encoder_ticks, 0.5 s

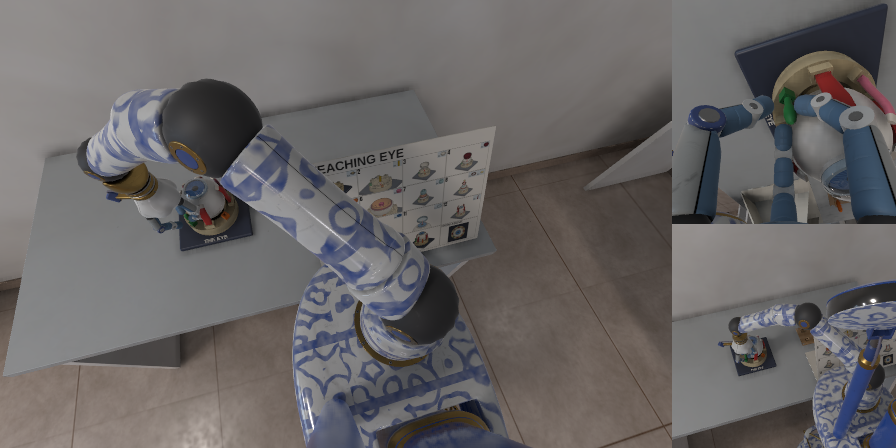R joints -45 48 9 81 -15 54 106, 427 403 97, 6 -8 -100, 69 -72 10, 23, tips 0 -19 147, 17 9 147, -17 9 145. Torso joints 578. Base. Head -15 64. Camera 0 135 761, 42 -11 -90, -26 -97 0
1541,2592,2149,2967,1878,2662,3250,23,0,-19,147,17,9,147,-17,9,145,578,0,0,2048,1877,2776

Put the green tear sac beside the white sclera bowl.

1525,2570,2152,2955,1885,2697,3260,24,0,-18,147,17,10,147,-18,11,147,578,0,0,2048,1878,2775
